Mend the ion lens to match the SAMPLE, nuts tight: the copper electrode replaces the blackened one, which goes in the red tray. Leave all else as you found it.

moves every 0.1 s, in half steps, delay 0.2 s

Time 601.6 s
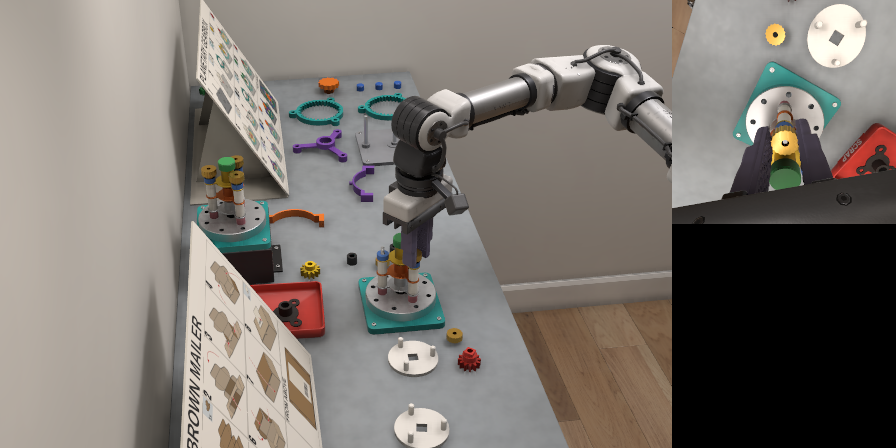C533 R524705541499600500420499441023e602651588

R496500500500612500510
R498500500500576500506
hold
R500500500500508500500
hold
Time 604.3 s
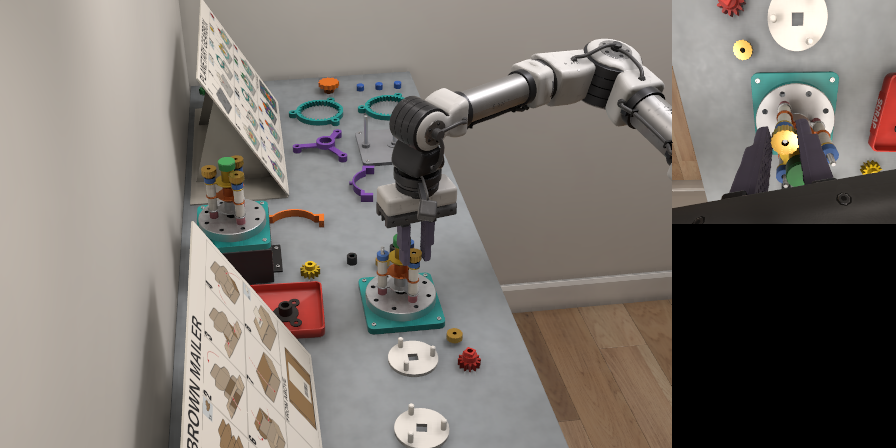C533 R524705541499600500402499480024e602649588

hold
hold
hold
R498500500500526500500
R498500500500546500500
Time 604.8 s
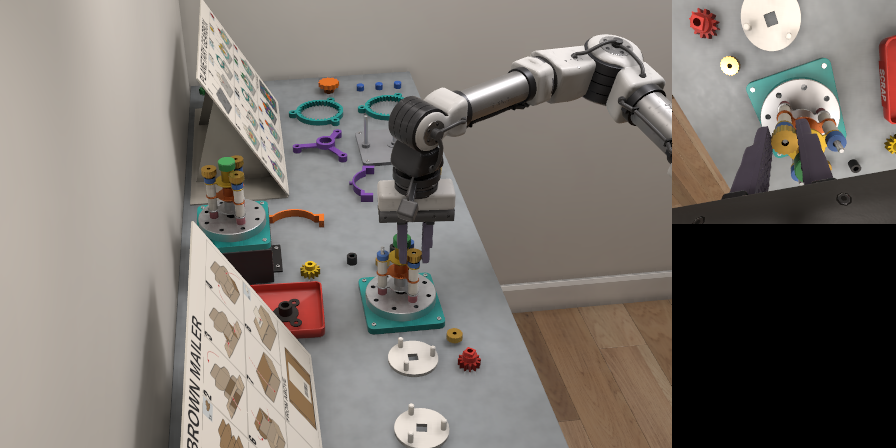C533 R523705541499600500400499499023e602648588

R498500500500538500500
R500500500500518500500
R500500500
hold
hold
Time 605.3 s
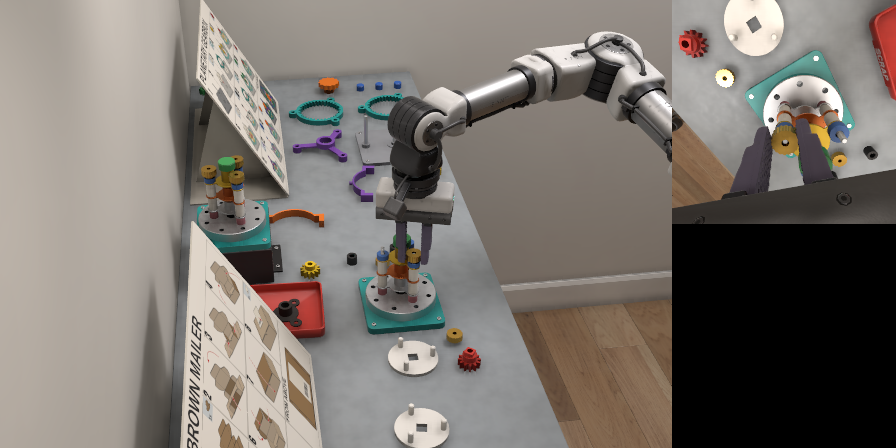C533 R523705541499600500402499520024e602647587

R500500500500502500510
R500500500500502500506
hold
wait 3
R500500500500480500500
R502500500500444500500
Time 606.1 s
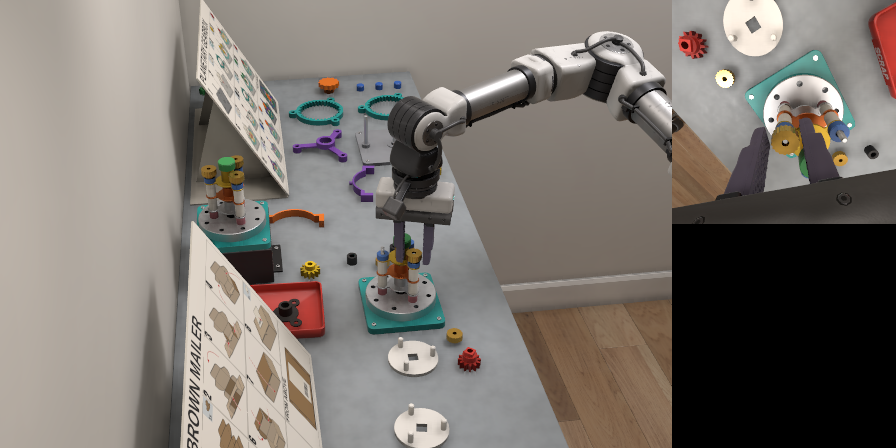C533 R523705541499600500402499521030e602647587

R504500500500416500500
R504500500500406500500
R504500502500404500500
R504500502500402500500
R502500502500422500500
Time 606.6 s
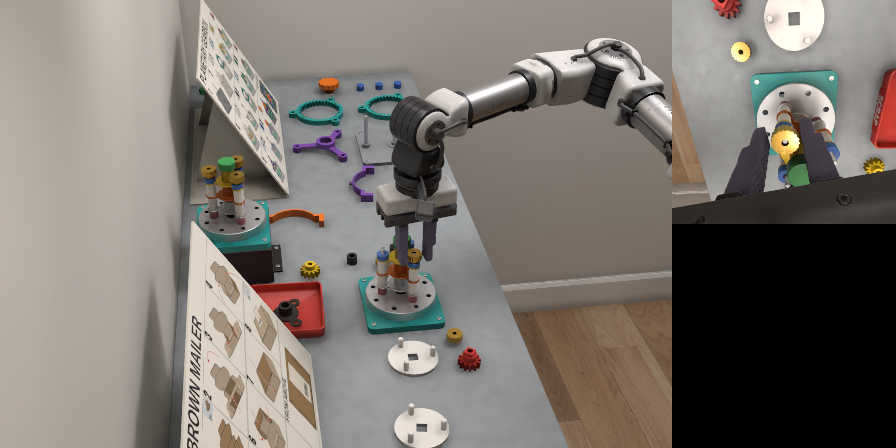C533 R524705541499600500410499456030e602651588

R500500500500460500500
hold
hold
R500500500500500500485
hold
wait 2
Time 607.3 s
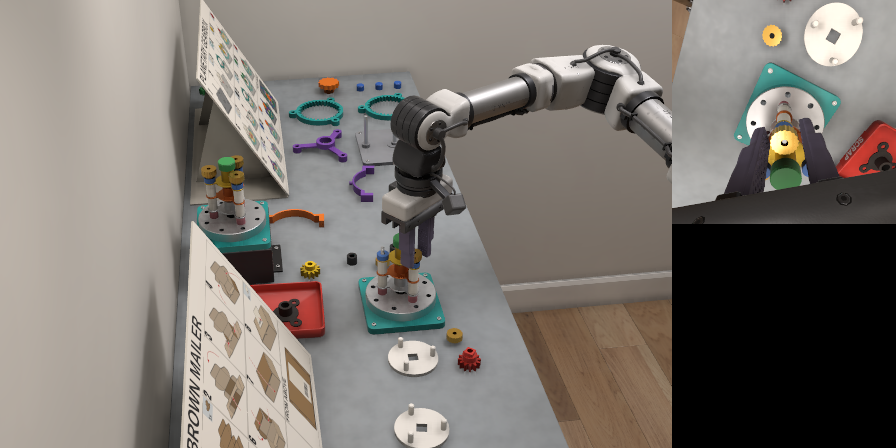C533 R524705541499600500431499428030e602653589

hold
R500500500
R500500500500516500500
R498500498500544500500
R498500498500568500500
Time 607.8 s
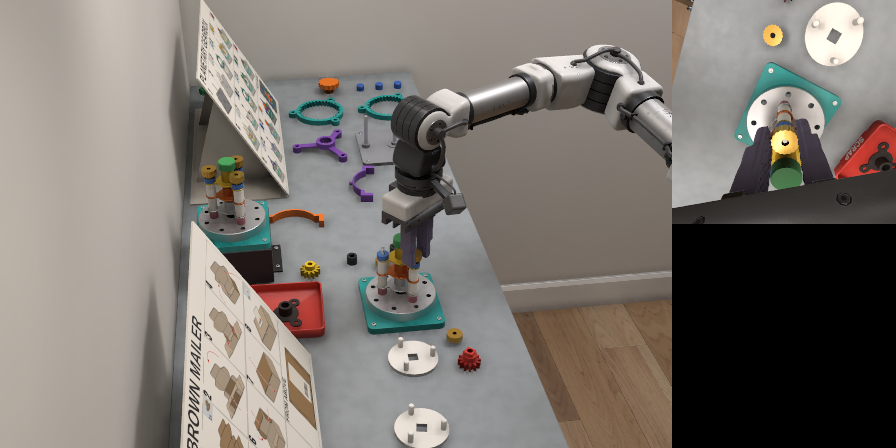C533 R524705542499600500429499430024e602653589

R498500498500578500500
R496500498500578500500
R496500500500578500500
R498500500500564500500
R498500500500536500500
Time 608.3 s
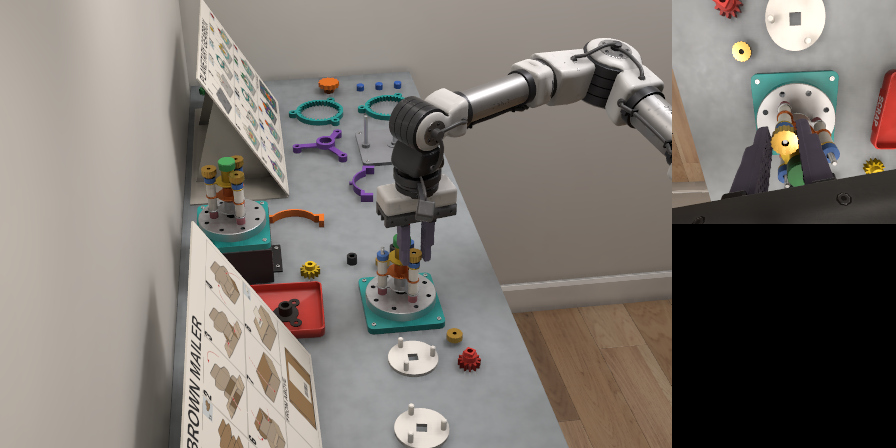C533 R523705541499600500401499484024e602649588

hold
R500500500
hold
R500500500500504500500
R498500500500524500500
R498500500500542500500
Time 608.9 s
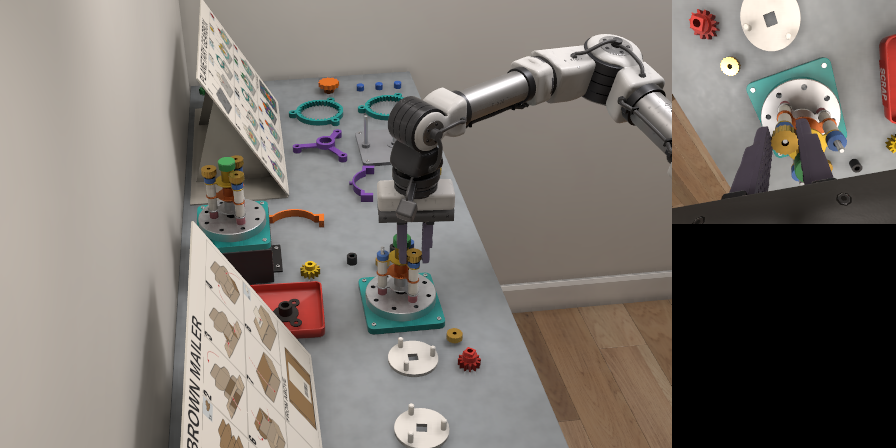C533 R523705541499600500400499500024e602648587

R498500500500534500500
R500500500500516502500
R500500500
hold
R500500500500502500500
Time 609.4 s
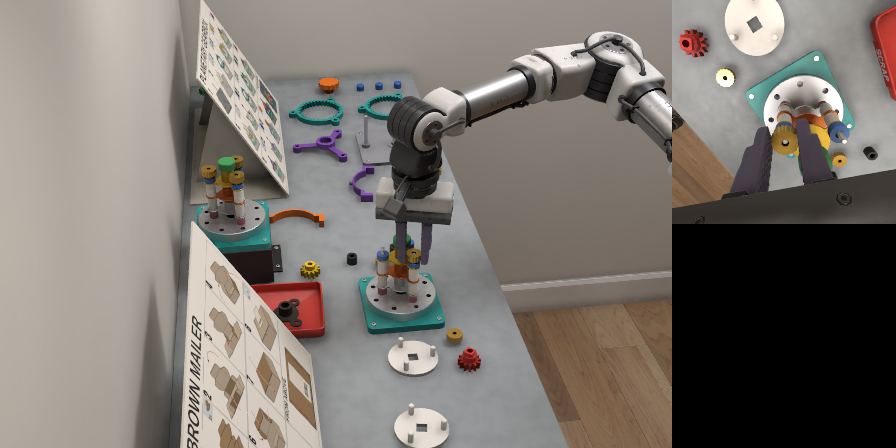C533 R523705541499600500402499520024e602647587

R500500500500502500510
R500500500500502500508
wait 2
R500492500
R500480500
R500466500
